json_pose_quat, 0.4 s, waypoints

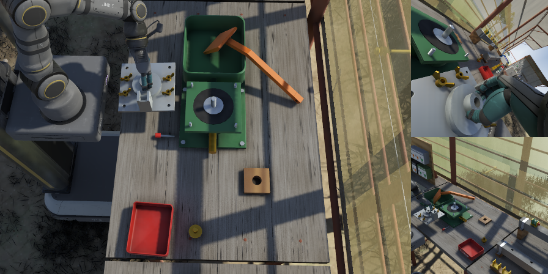R 327 60 135, -9 -15 -98, 26 -96 13, 30, tips 13 17 104, 20 60 106, 4 59 105. Base. Camera 531 -585 1224, -1 39 -92, 100 2 0
{"arm": {"position": [0.327, 0.060, 0.135], "rotation": [0.071, 0.988, 0.128, -0.055], "gripper": 0.030, "thumb": [0.013, 0.017, 0.104], "index": [0.020, 0.060, 0.106], "middle": [0.004, 0.059, 0.105]}, "base": [0.000, 0.000, 0.000]}

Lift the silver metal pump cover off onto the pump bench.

{"arm": {"position": [0.322, 0.061, 0.067], "rotation": [0.071, 0.988, 0.127, -0.057], "gripper": 0.015, "thumb": [0.018, 0.050, 0.092], "index": [0.017, 0.036, 0.097], "middle": [0.004, 0.049, 0.102]}}
